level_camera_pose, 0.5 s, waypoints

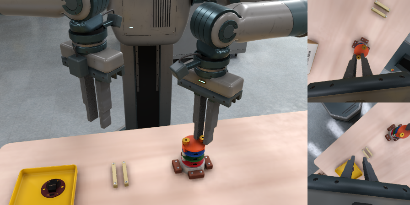R -120 388 528, 0 100 0, 80 0 -60, 30. L 114 438 528, 1 100 0, -71 1 70, 16. Camera 532, 0 55 84, 100 0 0
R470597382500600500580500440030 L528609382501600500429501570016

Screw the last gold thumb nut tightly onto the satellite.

R470597382500600500579500439030 L528609382501600500408501539031
